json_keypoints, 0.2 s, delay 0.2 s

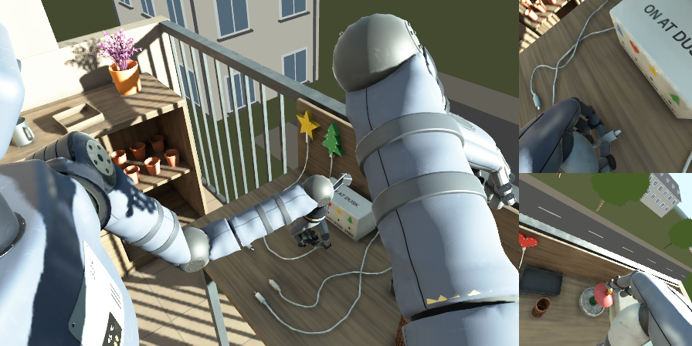R 538 0 1300, 0 0 -100, 100 0 0, 96, tips 15 -12 123, 21 106 124, 4 106 125, -13 107 122, -28 104 102. L 528 372 813, 25 -37 -90, 40 -81 44, 0, tips 18 -37 105, 19 -57 107, 7 -45 62, -10 -42 56, -22 -42 51. Base. Camera 275 -327 1638, 12 79 -61, 98 -21 -7
{"right": {"points": [537.6, 0.1, 1420.1, 479.6, 0.0, 1300.1, 595.6, 0.0, 1300.1], "thumb": [15.0, -12.0, 123.1], "index": [21.1, 105.6, 124.2], "middle": [4.0, 106.3, 125.3], "ring": [-12.5, 106.7, 121.6], "little": [-28.1, 104.4, 102.2]}, "left": {"points": [498.0, 416.5, 920.5, 531.8, 364.4, 817.3, 523.8, 380.5, 808.5], "thumb": [17.6, -36.9, 104.7], "index": [18.6, -56.6, 107.0], "middle": [6.5, -45.3, 62.4], "ring": [-9.8, -42.2, 56.2], "little": [-22.0, -41.5, 51.2]}, "base": [0.0, 0.0, 0.000]}

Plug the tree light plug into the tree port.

{"right": {"points": [538.0, -0.3, 1419.9, 479.9, -0.3, 1300.0, 595.9, -0.3, 1299.9]}, "left": {"points": [525.9, 429.4, 917.4, 558.8, 376.9, 814.2, 550.7, 393.2, 805.3], "thumb": [20.0, -53.5, 94.4], "index": [23.0, -39.6, 95.1], "middle": [6.6, -45.3, 62.3], "ring": [-9.9, -41.6, 56.8], "little": [-21.6, -41.1, 51.5]}, "base": [0.1, 0.0, 0.000]}
